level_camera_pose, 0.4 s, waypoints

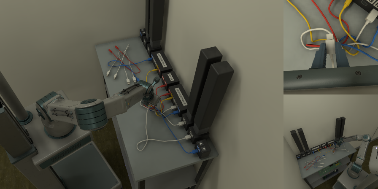R 55 1080 810, 21 91 35, 84 2 -54, 17. Base. Camera 1168, 0 78 62, 100 0 0
R514770453521591535584502446017 B500500500

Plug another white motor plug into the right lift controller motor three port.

R528778457537591518542501409000
